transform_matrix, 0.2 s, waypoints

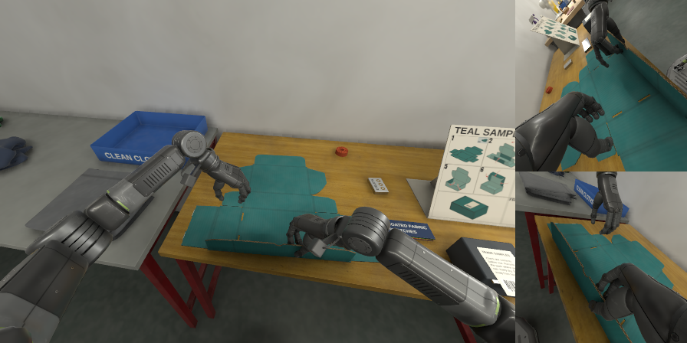R 416 -50 45, -11 20 -97, 81 59 3, 0, tips 21 30 126, 24 47 120, 5 36 106, -13 104 122, -28 101 104. L 537 155 78, 5 8 -100, -11 99 8, 44, tips 15 -18 124, 21 -76 125, 4 -76 125, -12 -77 122, -27 -79 109. Base. Head 7 38. Camera 108 11 586, 74 10 -66, 13 -99 -1
right matrix: -0.580 0.807 -0.110 0.416 0.782 0.589 0.203 -0.050 0.229 0.031 -0.973 0.045; gripper: 0.000; thumb: 0.021 0.030 0.126; index: 0.024 0.047 0.120; middle: 0.005 0.036 0.106; ring: -0.013 0.104 0.122; little: -0.028 0.101 0.104
left matrix: -0.993 -0.107 0.050 0.537 -0.103 0.991 0.083 0.155 -0.058 0.077 -0.995 0.078; gripper: 0.044; thumb: 0.015 -0.018 0.124; index: 0.021 -0.076 0.125; middle: 0.004 -0.076 0.125; ring: -0.012 -0.077 0.122; little: -0.027 -0.079 0.109
base: 0.000 0.000 0.000
head: 0.130 0.666

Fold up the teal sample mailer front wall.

right matrix: -0.581 0.807 -0.106 0.414 0.782 0.590 0.202 -0.051 0.225 0.035 -0.974 0.042; thumb: 0.018 0.054 0.118; index: 0.019 0.036 0.114; middle: 0.006 0.028 0.097; little: -0.028 0.103 0.104
left matrix: -0.987 -0.144 0.075 0.570 -0.134 0.983 0.124 0.240 -0.092 0.112 -0.989 0.091; middle: 0.004 -0.077 0.125; little: -0.027 -0.080 0.109
head: 0.120 0.669
